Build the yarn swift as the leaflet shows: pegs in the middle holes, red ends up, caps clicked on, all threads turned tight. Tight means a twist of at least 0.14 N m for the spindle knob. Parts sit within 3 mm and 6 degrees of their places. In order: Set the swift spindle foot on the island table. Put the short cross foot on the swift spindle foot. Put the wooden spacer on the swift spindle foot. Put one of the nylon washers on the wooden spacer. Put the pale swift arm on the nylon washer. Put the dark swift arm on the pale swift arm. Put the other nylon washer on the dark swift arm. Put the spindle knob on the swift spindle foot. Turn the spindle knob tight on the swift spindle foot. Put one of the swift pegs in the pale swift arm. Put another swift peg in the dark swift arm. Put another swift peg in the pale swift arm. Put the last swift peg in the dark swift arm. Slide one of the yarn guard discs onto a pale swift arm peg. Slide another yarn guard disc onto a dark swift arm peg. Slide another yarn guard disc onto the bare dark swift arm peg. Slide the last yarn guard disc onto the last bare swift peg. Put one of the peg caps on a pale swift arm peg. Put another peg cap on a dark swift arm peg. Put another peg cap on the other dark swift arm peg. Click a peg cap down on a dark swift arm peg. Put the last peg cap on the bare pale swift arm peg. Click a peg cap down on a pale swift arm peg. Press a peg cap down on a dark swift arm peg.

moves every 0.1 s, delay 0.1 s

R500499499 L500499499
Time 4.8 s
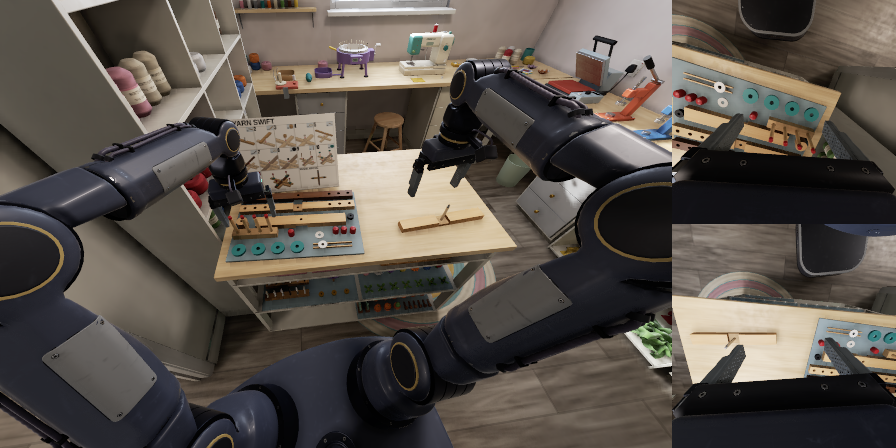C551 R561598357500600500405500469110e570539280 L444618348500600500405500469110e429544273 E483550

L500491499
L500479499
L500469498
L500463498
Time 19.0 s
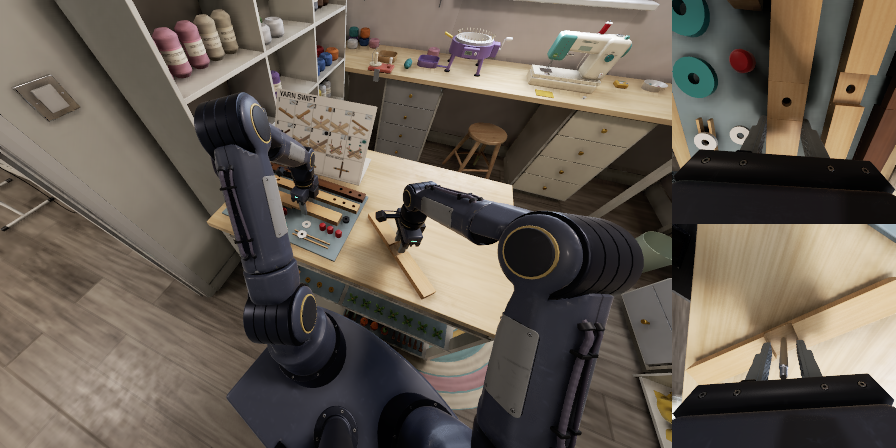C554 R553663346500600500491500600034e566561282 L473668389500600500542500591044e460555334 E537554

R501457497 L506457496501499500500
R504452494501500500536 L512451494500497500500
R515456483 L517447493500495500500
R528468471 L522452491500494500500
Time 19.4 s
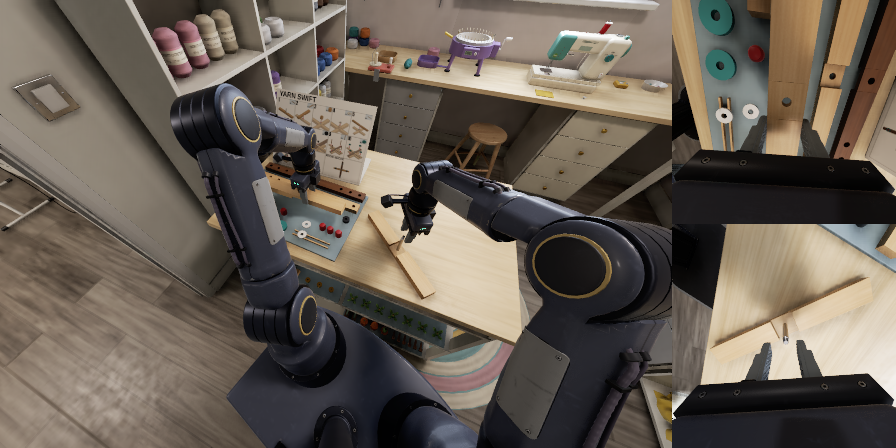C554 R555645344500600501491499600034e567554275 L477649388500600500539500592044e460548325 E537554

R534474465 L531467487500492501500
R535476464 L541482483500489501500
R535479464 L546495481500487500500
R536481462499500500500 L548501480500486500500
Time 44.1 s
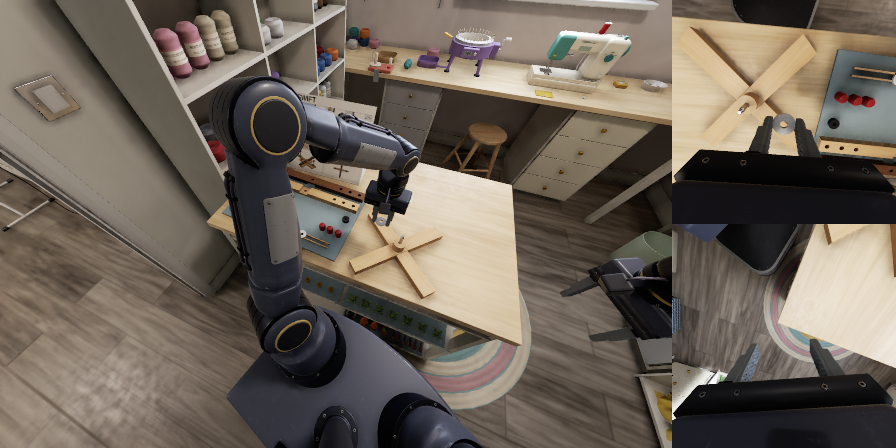C554 R619618281500600500491500600070e583538214 L534639352500600500408500538030e479541315 E537554

L531497489
L520498493
L509498496
L502499498
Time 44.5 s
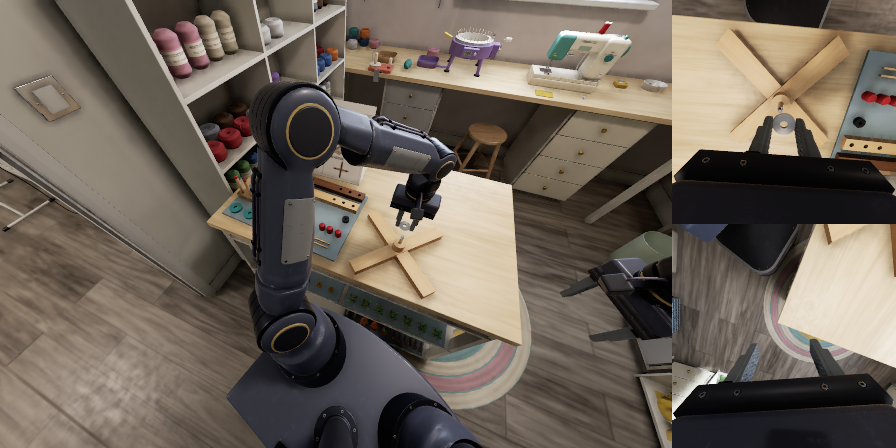C554 R619618281500600500491500600070e583538214 L551637347500600500408500538030e488543317 E537554

hold
hold
hold
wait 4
L499510500
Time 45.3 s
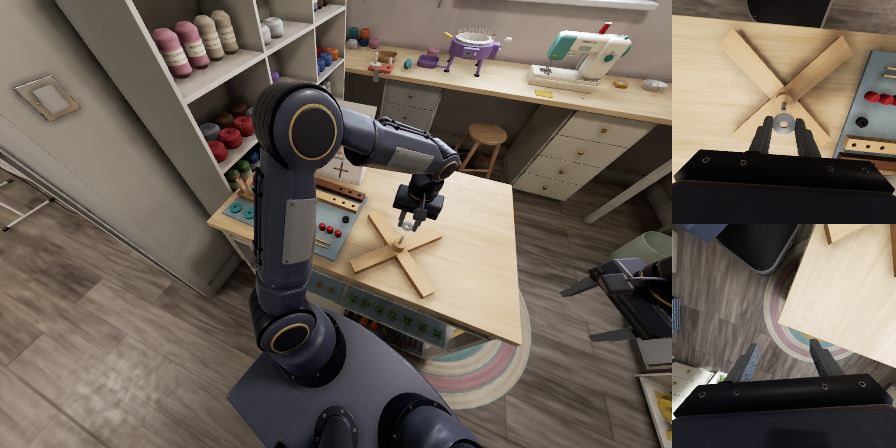C554 R619618281500600500491500600070e583538214 L552637346500600500408500538030e489543317 E537554

L499520500
L499524500
L499521500
L499516499
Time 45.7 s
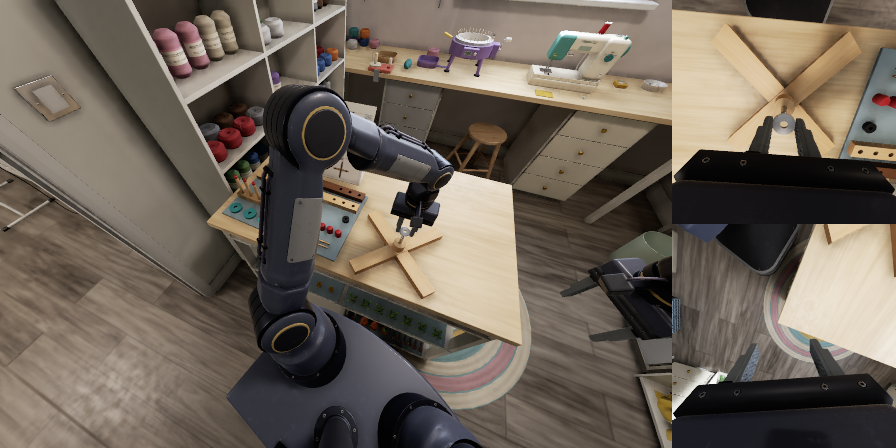C554 R619618281500600500491500600070e583538214 L552645347500600499408500538030e491544318 E537554

L499511499
L499510500
L499513500
L499517499
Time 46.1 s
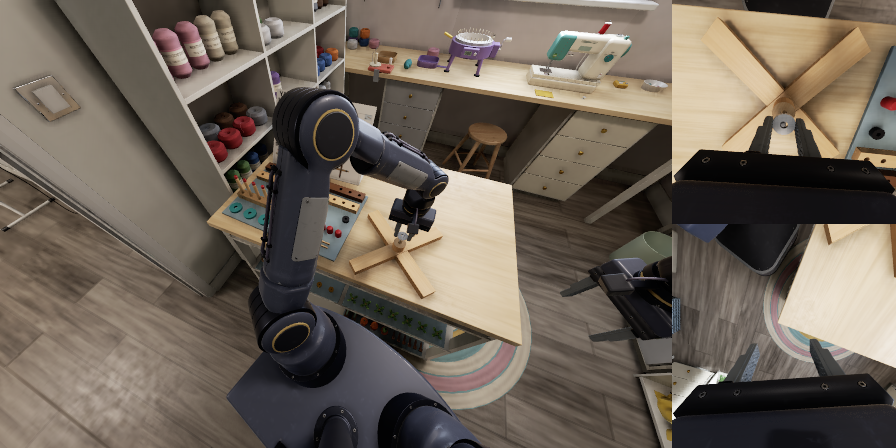C554 R619618281500600500491500600070e583538214 L552651347500600500408500538030e494546320 E537554

L499519499
L499517500
L499512500500500500514
hold
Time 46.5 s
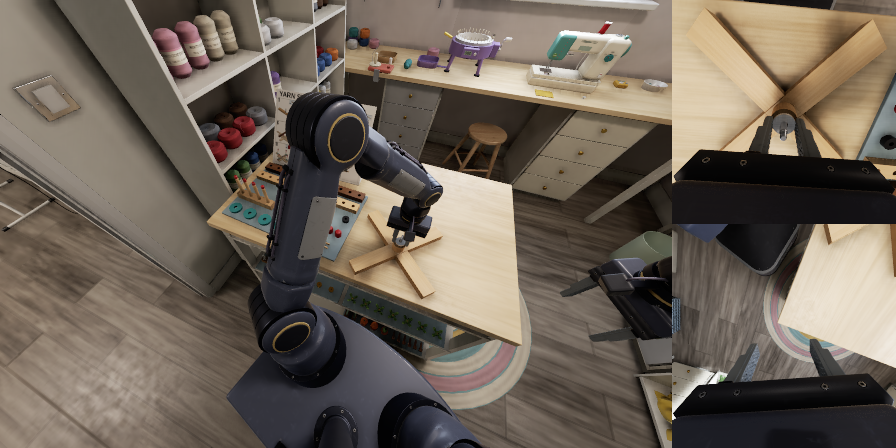C554 R619618281500600500491500600070e583538214 L552658347500600499408500538030e497548322 E537554

L499501499
hold
hold
hold
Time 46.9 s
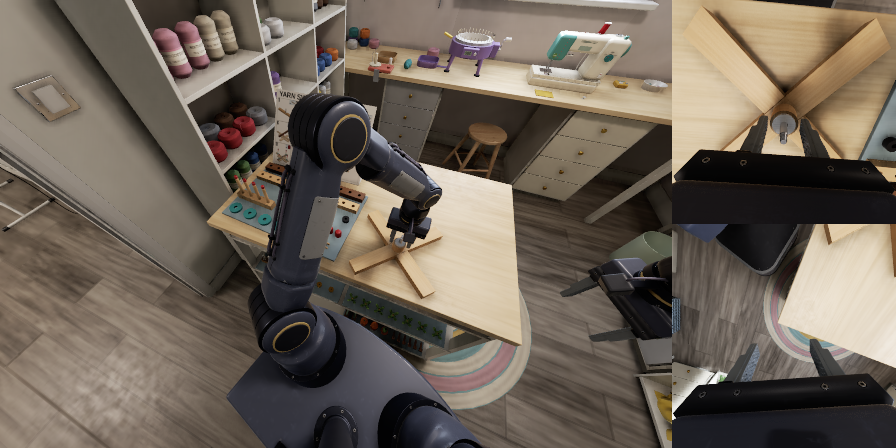C554 R619618281500600500491500600070e583538214 L552659347500600500408500538044e498549323 E537554

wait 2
L498486500500500500504
L496473502501499500500
L489467508501495500500
L481470515500490500500
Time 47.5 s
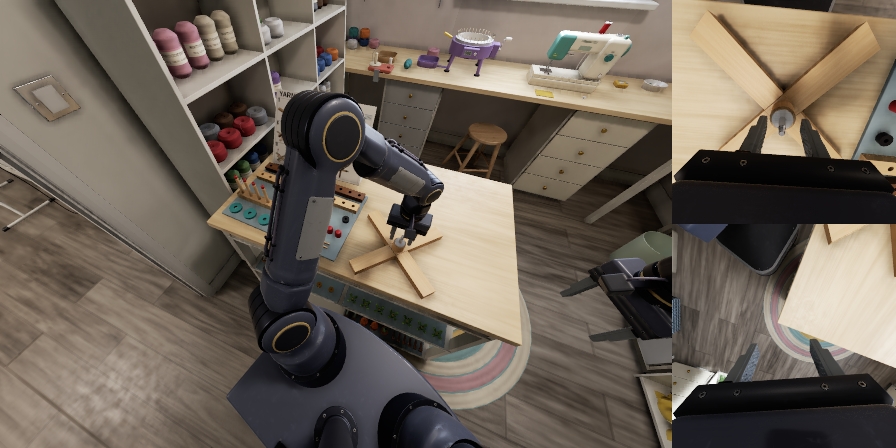C554 R619618281500600500491500600070e583538214 L551654347500600500407500538048e495547321 E537554

L474482521500486500500
L469496525500484500500
L467502526500483500500
L465503528500481500500
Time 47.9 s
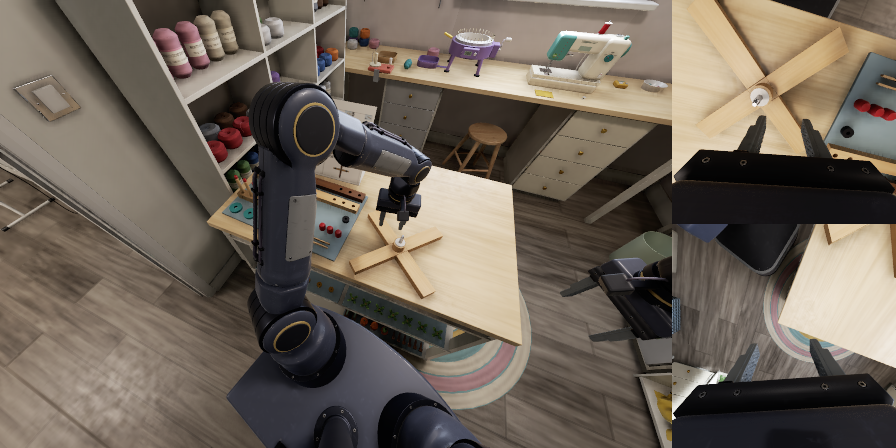C554 R619618281500600500491500600070e583538214 L541646355500600500402500520048e487544319 E537554

L466504527500481500500
L465504528500481500500
L465503527500482500500
L465504527500482500500
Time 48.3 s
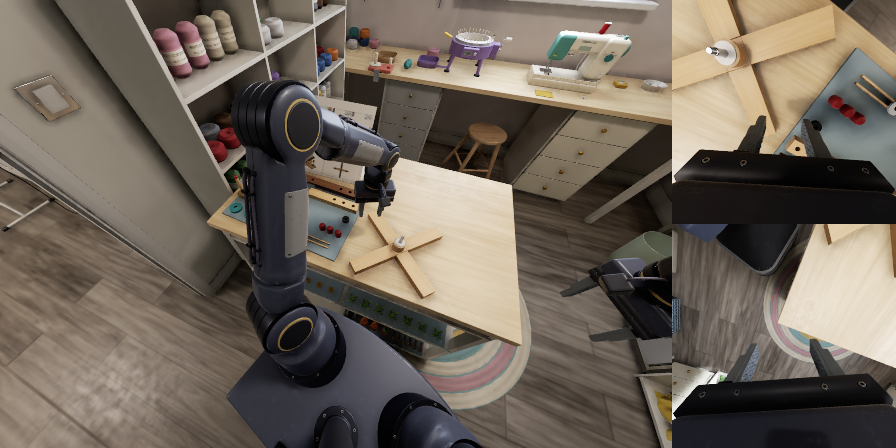C554 R619618281500600500491500600070e583538214 L526648368500600500400500491048e481544321 E537554

L465504527500482501500
L465504528501482501500
L465504528501481500500
L465504527500481500500
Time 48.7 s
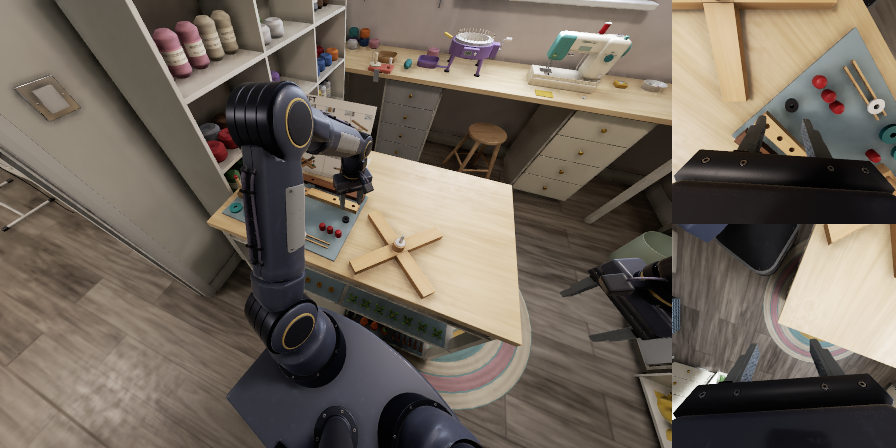C554 R619618281500600500491500600070e583538214 L511650380500600500407500464048e479546324 E537554

L465503527500482500500
L466503527501482500500
L466505527501482500500
L466506527500482500500
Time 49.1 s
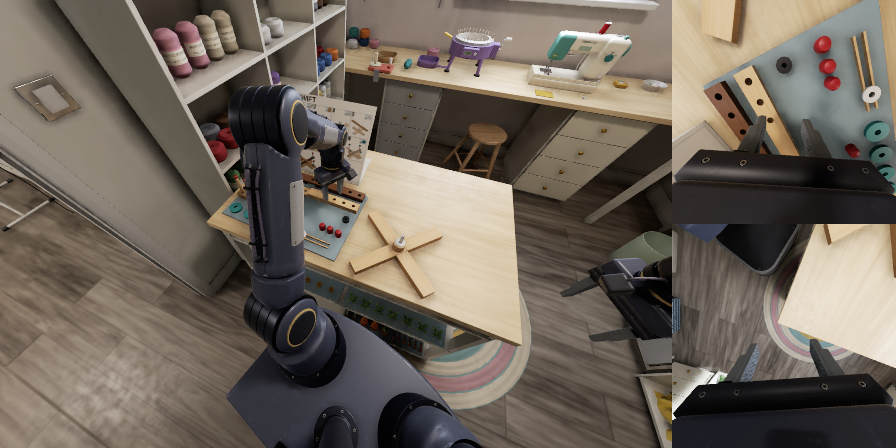C554 R619618281500600500491500600070e583538214 L495651392500600500421500439048e477549329 E537554

L466508527500482500500
L466509527500482500500
L468509526501483500500
L470508523501484500500
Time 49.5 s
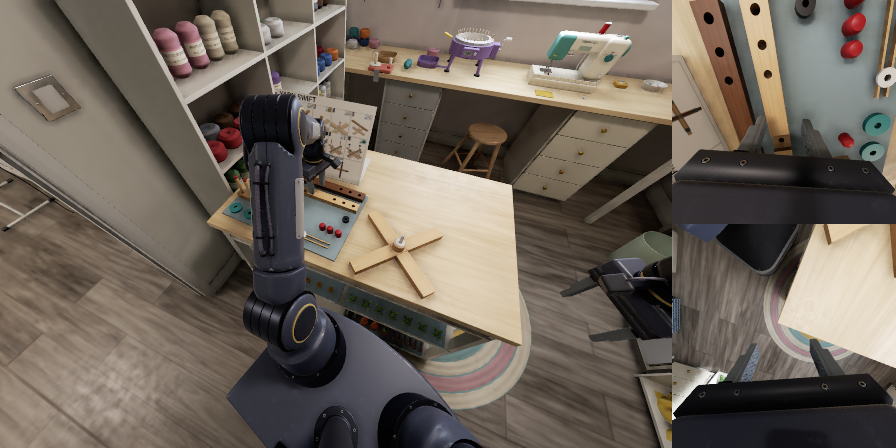C554 R619618281500600500491500600070e583538214 L480655404500600499441500419048e476556337 E537554

L476506518500488501500
L484504512500492500500
L493501505501496500500
L498499501
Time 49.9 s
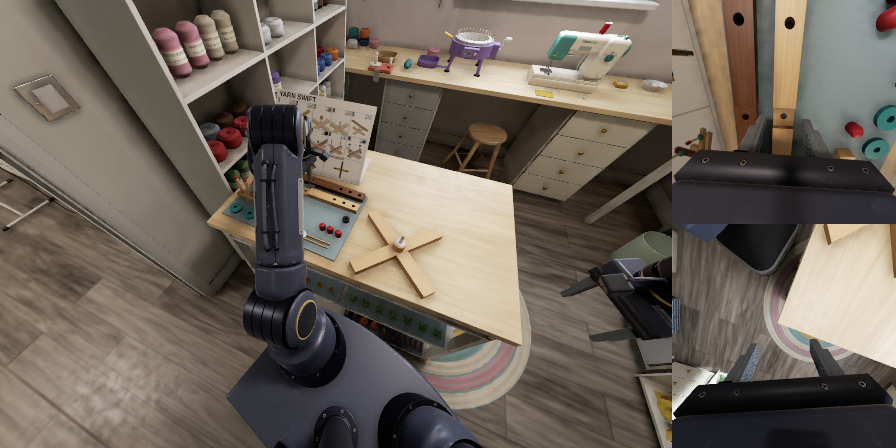C554 R619618281500600500491500600070e583538214 L469658412500600499457499410048e474562343 E537554

L500499499
hold
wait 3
L501498499
hold
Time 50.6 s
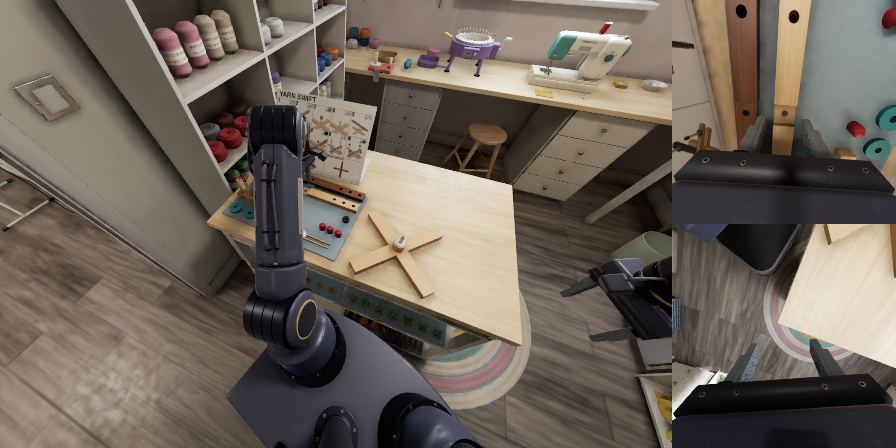C554 R619618281500600500491500600070e583538214 L469658413500600500458500409048e474562344 E537554

hold
hold
L499508498500499500500
L498516498
L498519499
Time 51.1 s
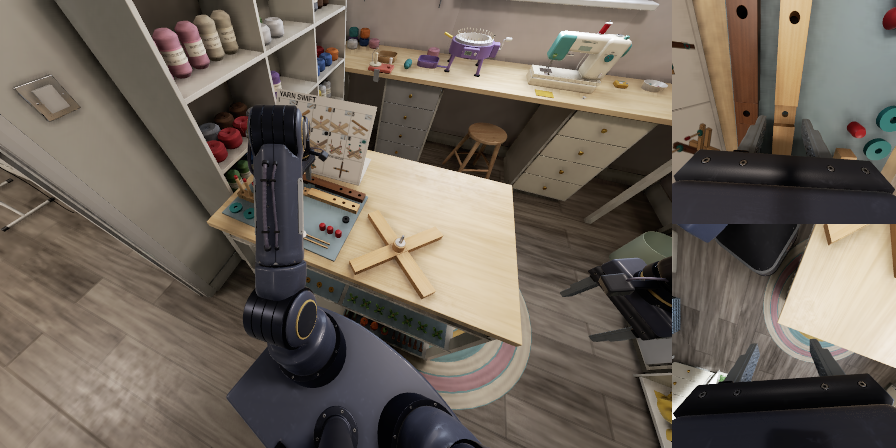C554 R619618281500600500491500600070e583538214 L469660412500600500458500409048e474563344 E537554

L499518499
L500515499
L500511499500500499460
L500506499500500499460
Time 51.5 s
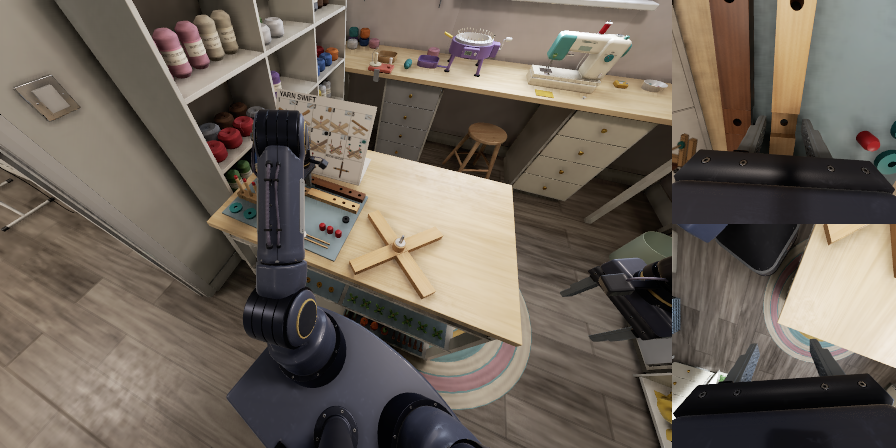C554 R619618281500600500491500600070e583538214 L469668412500600500459500409048e474566347 E537554

L500502499500500500460
L500500499
L500500499500500500464
hold
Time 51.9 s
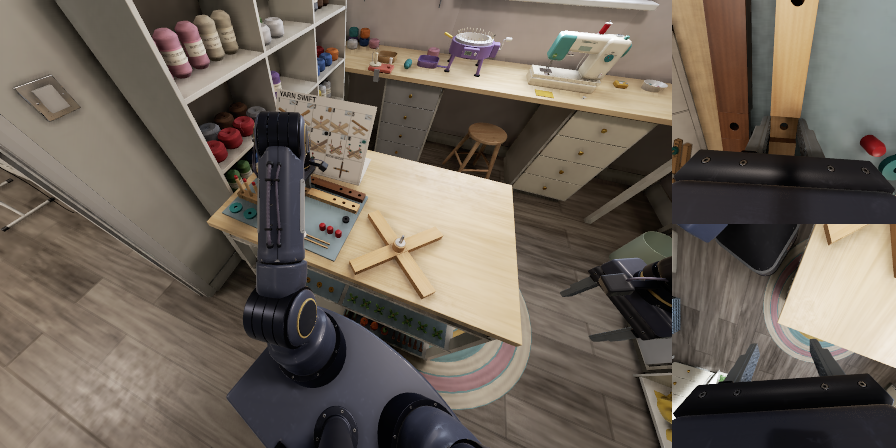C554 R619618281500600500491500600070e583538214 L469670412500600500459500409036e474567348 E537554

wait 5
L501488498
L504477495500501500500
L516473484501504500500
L529475473500508500500
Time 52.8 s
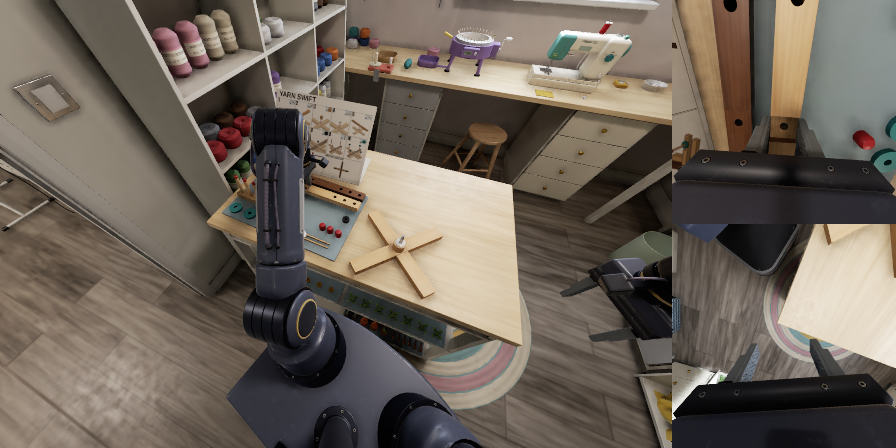C554 R619618281500600500491500600070e583538214 L470664411500600500457500409036e474565345 E537554

L534477468500510500500
L536480467500511500500
L536483466500510500500
L536485467499509500500
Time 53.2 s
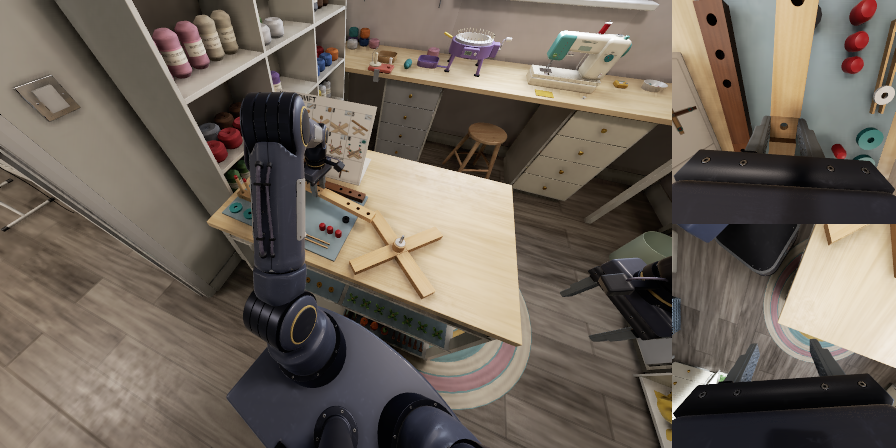C554 R619618281500600500491500600070e583538214 L486655398500600501444500417036e477553334 E537554

L537487467499510500500
L537489466500511500500
L537489465500510500500
L537489465499510500500
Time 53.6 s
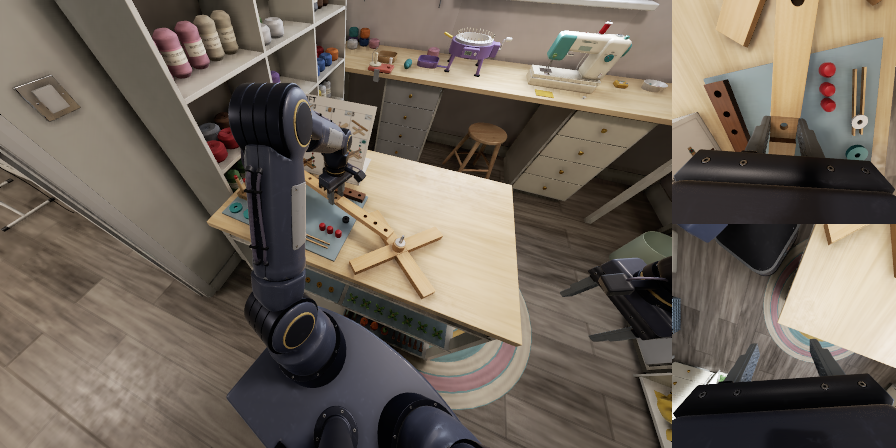C554 R619618281500600500491500600070e583538214 L502650383500600501432500426036e479546325 E537554

L537490465499511499500
L536490466500510499500
L537490466500510500500
L538492465500510500500
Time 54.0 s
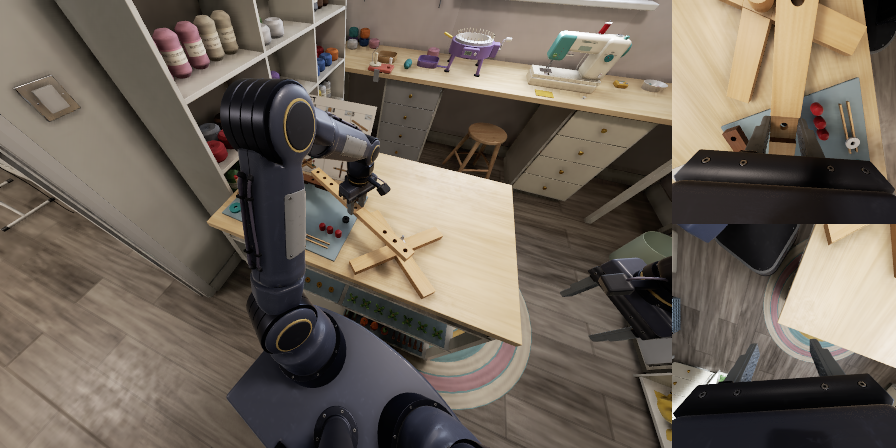C554 R619618281500600500491500600070e583538214 L519646369500600500422500438036e480542318 E537554

L538495465499510500500
L536498466499511500500
L533500469500510500500
L528500474500508499500
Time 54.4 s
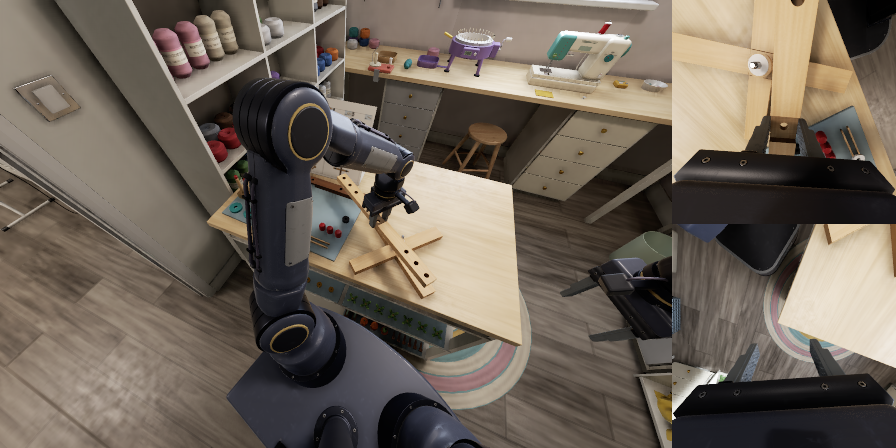C554 R619618281500600500491500600070e583538214 L535645354499600500413499451036e485541314 E537554

L521500480500506499500
L513499487500504500500
L506499493
L501499498
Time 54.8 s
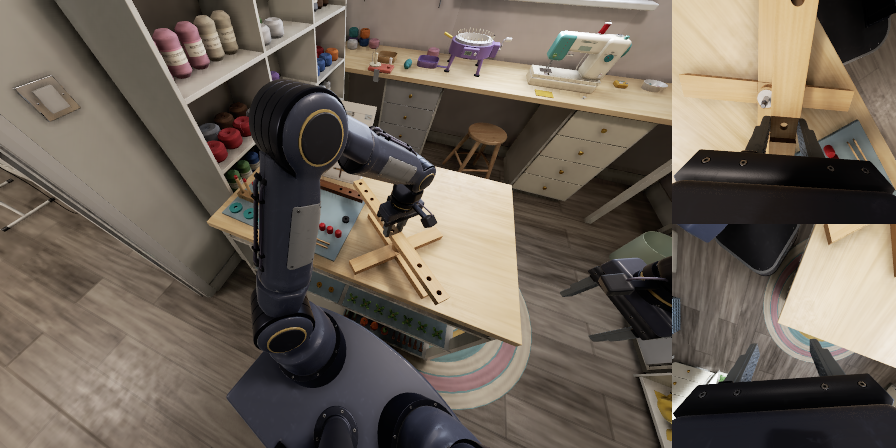C554 R619618281500600500491500600070e583538214 L544645347500600500409500458036e490541312 E537554

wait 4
L499499500
L498499500
hold
hold
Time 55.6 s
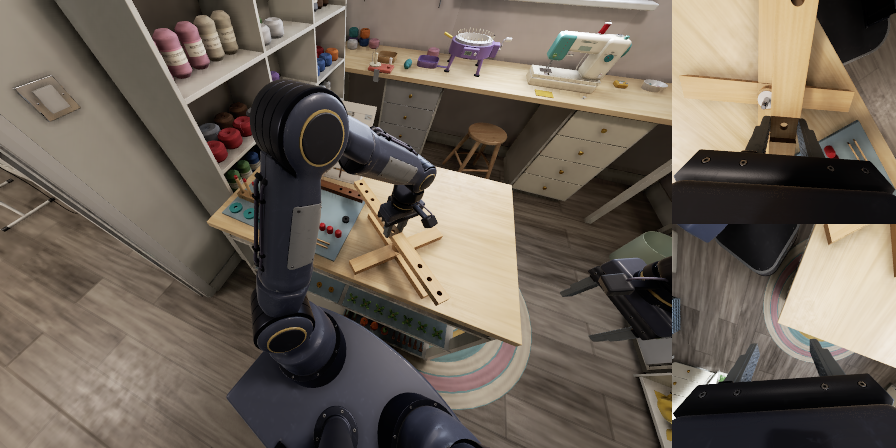C554 R619618281500600500491500600070e583538214 L543645347500600500409500458036e490541312 E537554

hold
L509499499
L517499498
L520500497
L517501498500501499500
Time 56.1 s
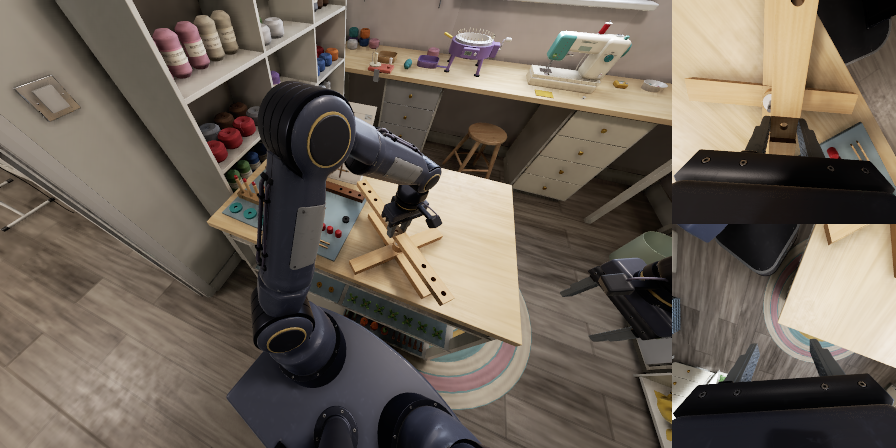C554 R619618281500600500491500600070e583538214 L547645347500600500409500458036e493542313 E537554

L510503499
L503506499
L500507499
L499508499
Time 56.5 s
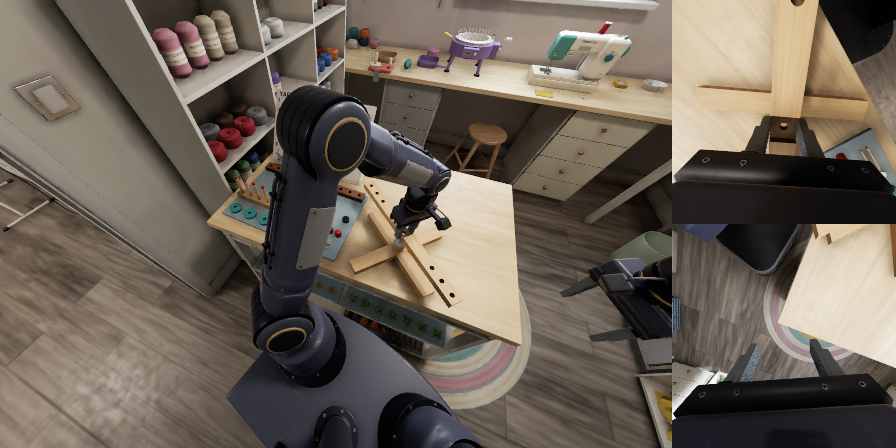C554 R619618281500600500491500600070e583538214 L552647347500600500409500459036e497543314 E537554

L499510499
L499513500
L499513500
L499510500
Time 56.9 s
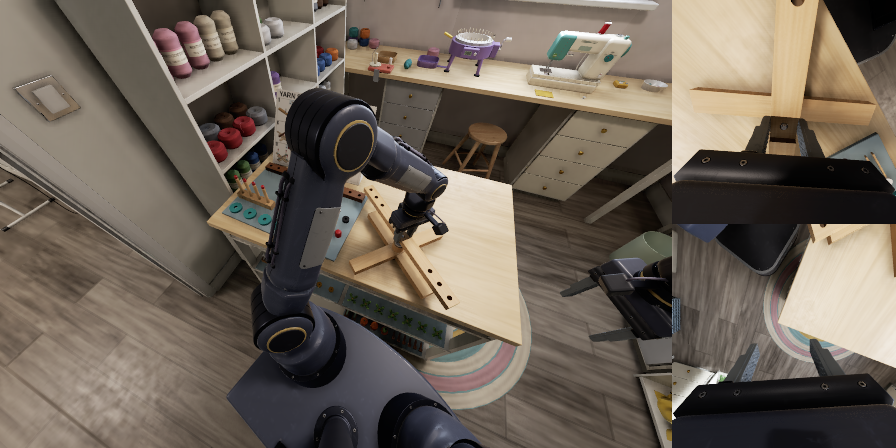C554 R619618281500600500491500600070e583538214 L552653347500600500409500459036e500545315 E537554

L499508499
L499507499
L499504499
hold
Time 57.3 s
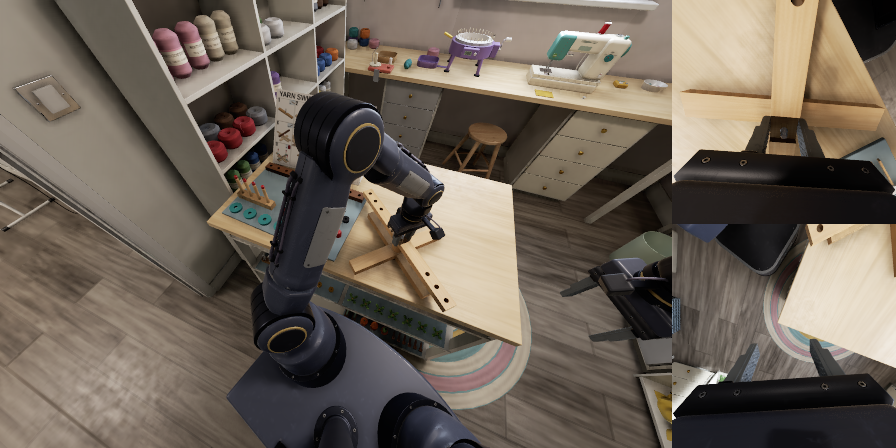C554 R619618281500600500491500600070e583538214 L552657347500600500409500459036e502546316 E537554

L499499500
hold
L499499500500500500512
hold
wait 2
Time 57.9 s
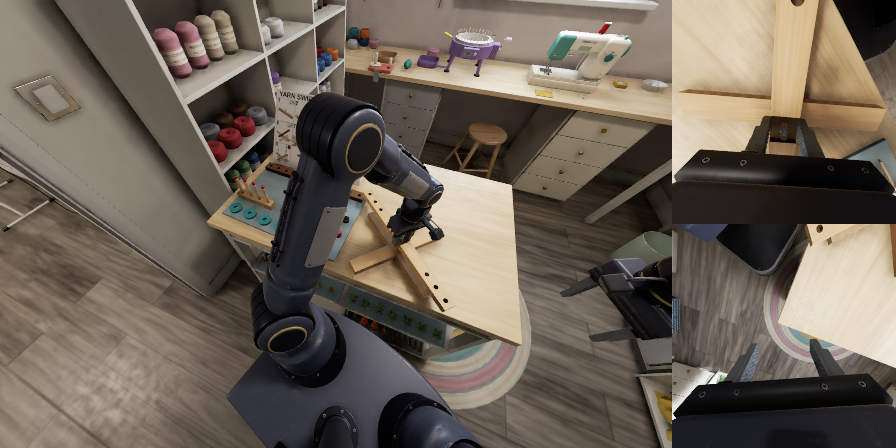C554 R619618281500600500491500600070e583538214 L552657347500600500409500459038e502546316 E537554

L500500499
hold
hold
hold
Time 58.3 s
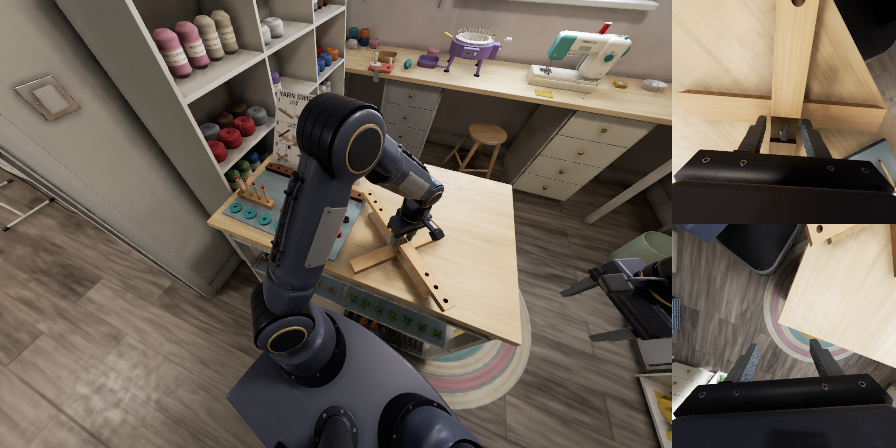C554 R619618281500600500491500600070e583538214 L552658347500600500409500459048e502547316 E537554

L498486500
L497474501
L492476507501506500500
L487485514501513500500
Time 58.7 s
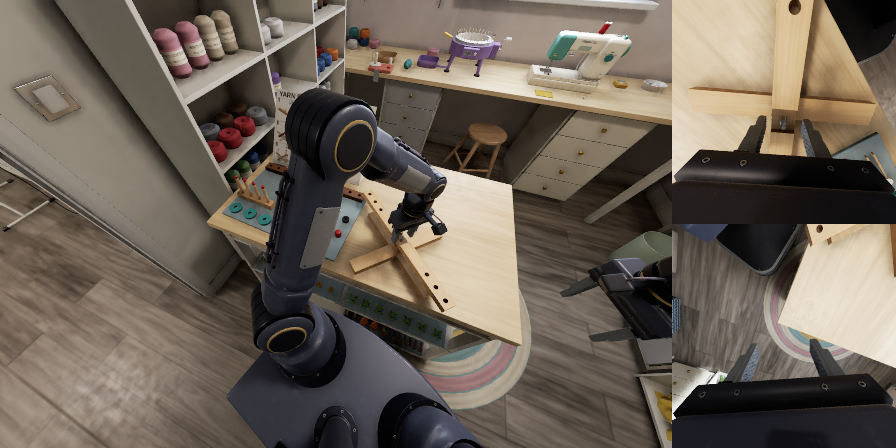C554 R619618281500600500491500600070e583538214 L552651347500600500408500460048e499545315 E537554

L484491518500516500500
L482495520500518500500
L480497520500519501500
L481497520500519500500
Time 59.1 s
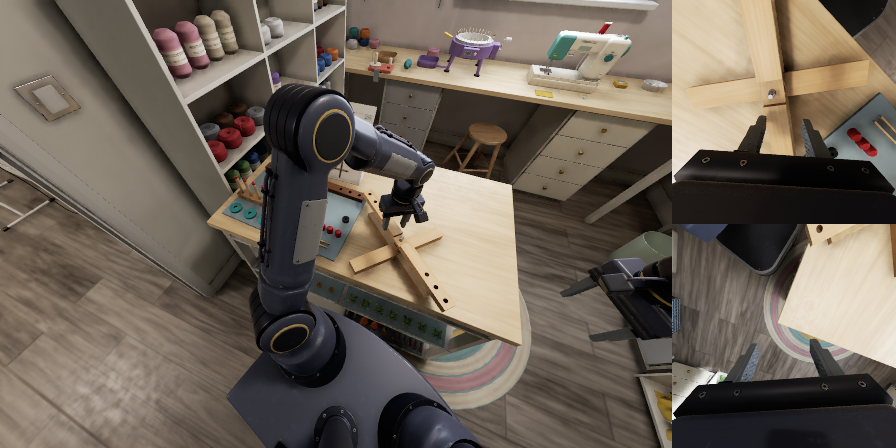C554 R619618281500600500491500600070e583538214 L544647355500600500401500485048e492544317 E537554

L483497519500518500500
L483497518500518500500
L482498519500518500500
L480499522500517500500
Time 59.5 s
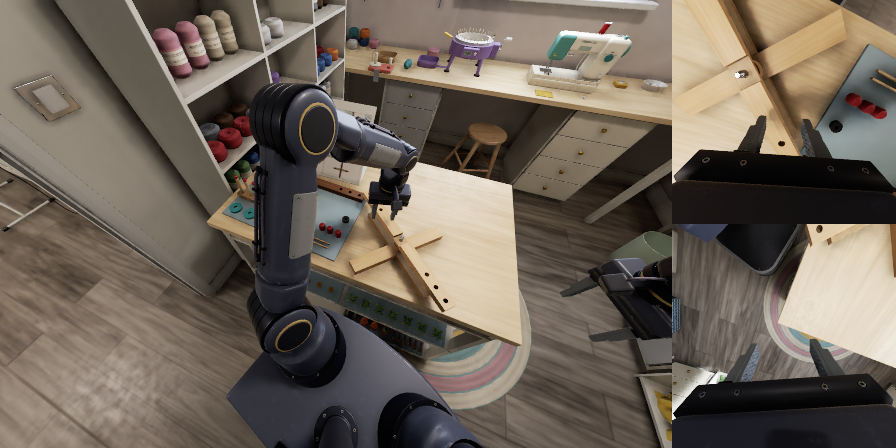C554 R619618281500600500491500600070e583538214 L537646364500600500401500513048e487545321 E537554

L480500521500517500500
L481501519500518500500
L482502519500519500500
L482502519500519500500
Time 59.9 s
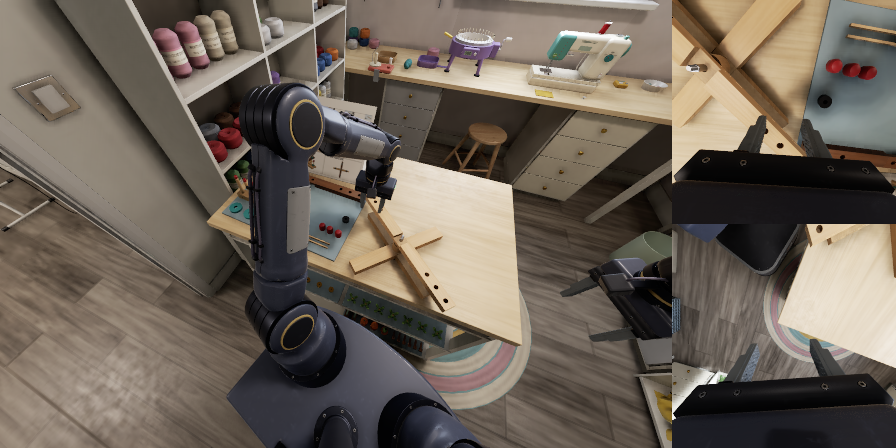C554 R619618281500600500491500600070e583538214 L528647373500600500408500540048e482546325 E537554

L482502520501518500500
L481502521501518500500
L482502519500518500500
L481502520500519500500
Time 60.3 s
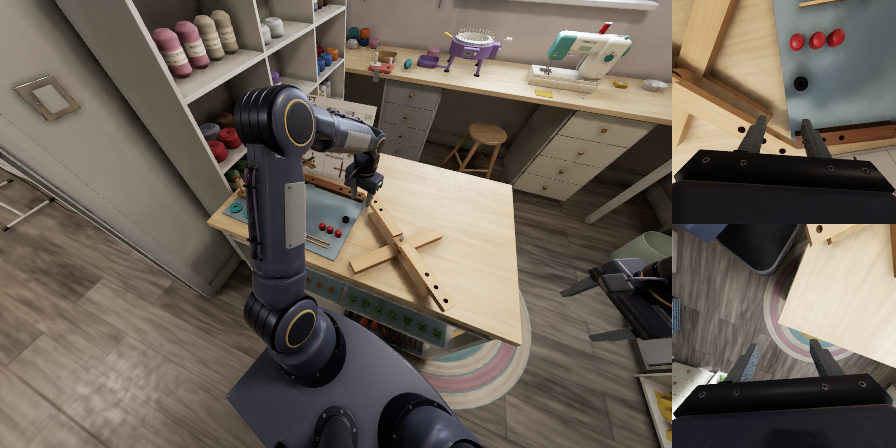C554 R619618281500600500491500600070e583538214 L520648382500600500423500563048e479549328 E537554

L481502520500519500500
L482502520500519500500
L482502520501518500500
L482502519501518500500
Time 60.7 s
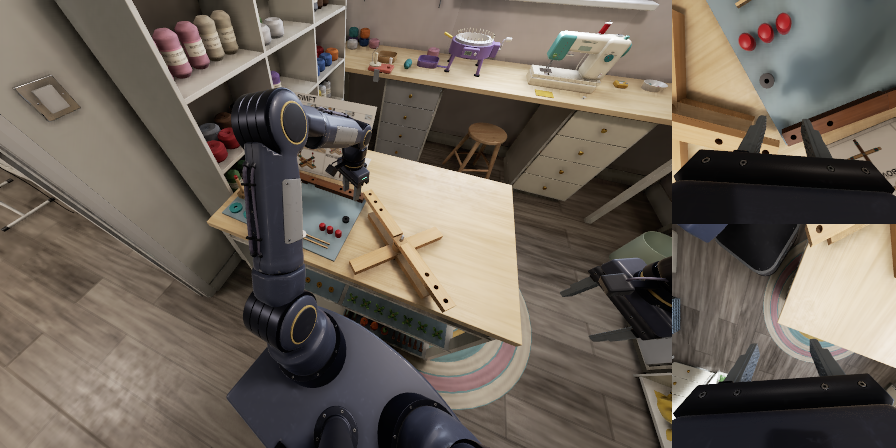C554 R619618281500600500491500600070e583538214 L512649391500600500444500583048e475552333 E537554

L481502519500518500500
L481502519500518500500
L482502519500519500500
L483502519500519500500
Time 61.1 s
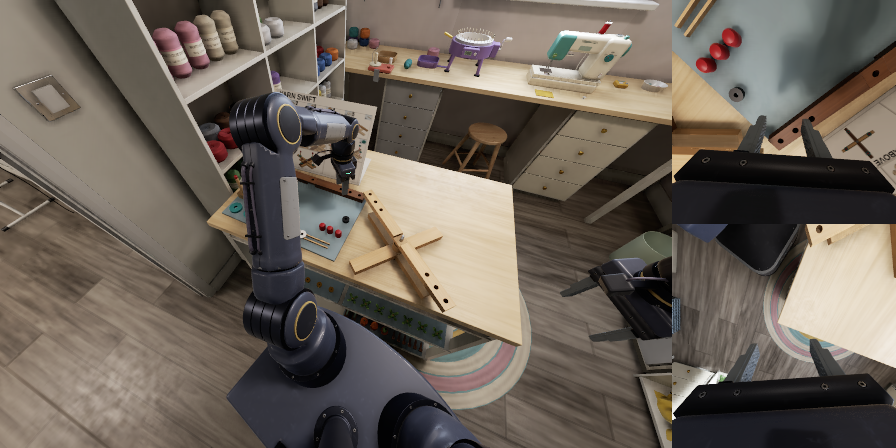C554 R619618281500600500491500600070e583538214 L504650400500600500469500595048e472556337 E537554

L483504520501518500500
L481506520501517500500
L482507519500517500500
L482506519500518500500
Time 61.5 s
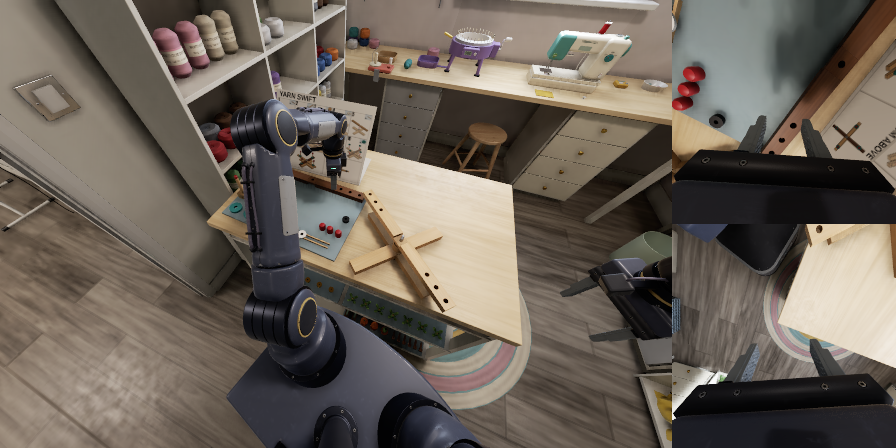C554 R619618281500600500491500600070e583538214 L496653408500600500496500600048e469561342 E537554

L482507519500519500500
L482507519501518500500
L482507520501518500500
L484506517500516500500
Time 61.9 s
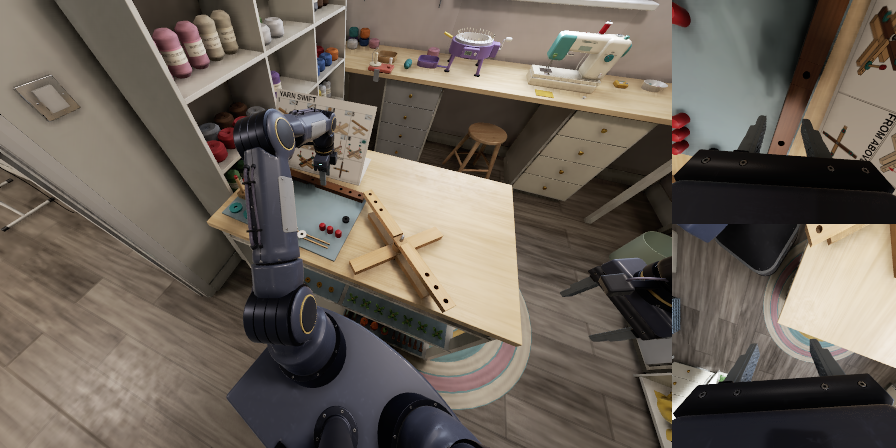C554 R619618281500600500491500600070e583538214 L488656417500600500525500597048e466568347 E537554

L487505513500512500500
L491503509501509500500
L495500504501505500500
hold
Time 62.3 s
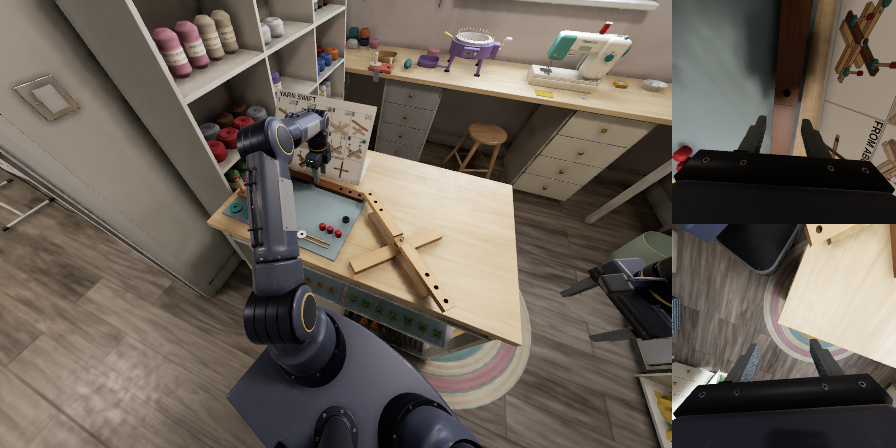C554 R619618281500600500491500600070e583538214 L483658423500600500541500591048e464574351 E537554

hold
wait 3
L501499499
L502499499
hold
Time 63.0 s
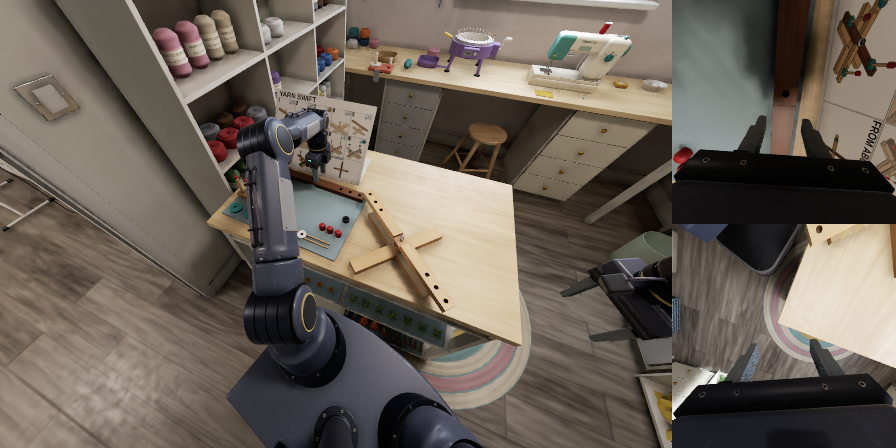C554 R619618281500600500491500600070e583538214 L483658423500600500541500591048e464574351 E537554

hold
hold
L499507498
L499515497
L499518498500501500500
